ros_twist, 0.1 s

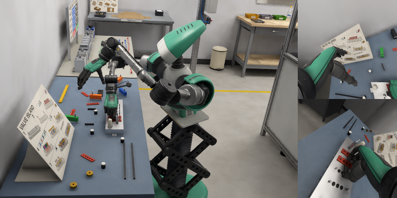R 419 -38 33, -1 0 -100, 31 95 0, 12, tips 17 28 107, 18 64 107, 6 45 63, -10 42 56, -22 41 51. L 568 54 302, 0 0 -100, -100 0 0, 96, tips 15 12 123, 21 -106 124, 4 -106 125, -13 -107 122, -28 -104 102. Base. Camera 925 1389 897, -40 -80 -44, -91 42 7

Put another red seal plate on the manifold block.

right_twist: {linear: {x: -0.006, y: -0.013, z: 0.081}, angular: {x: 0.03, y: -0.02, z: -0.09}}
right_gripper: {position: 0.013}
right_thumb: {thumb_x: 0.000, thumb_y: 0.000, thumb_z: 0.000}
right_index: {index_x: 0.000, index_y: 0.000, index_z: 0.000}
right_middle: {middle_x: 0.000, middle_y: 0.000, middle_z: 0.000}
right_ring: {ring_x: 0.000, ring_y: 0.000, ring_z: 0.000}
right_little: {little_x: 0.000, little_y: 0.000, little_z: 0.000}
left_twist: {linear: {x: 0.000, y: 0.000, z: 0.000}, angular: {x: 0.00, y: 0.00, z: 0.00}}
left_gripper: {position: 0.096}
left_thumb: {thumb_x: 0.000, thumb_y: 0.000, thumb_z: 0.000}
left_index: {index_x: 0.000, index_y: 0.000, index_z: 0.000}
left_middle: {middle_x: 0.000, middle_y: 0.000, middle_z: 0.000}
left_ring: {ring_x: 0.000, ring_y: 0.000, ring_z: 0.000}
left_little: {little_x: 0.000, little_y: 0.000, little_z: 0.000}
cmd_vel: {linear: {x: 0.000, y: 0.000}, angular: {z: 0.00}}
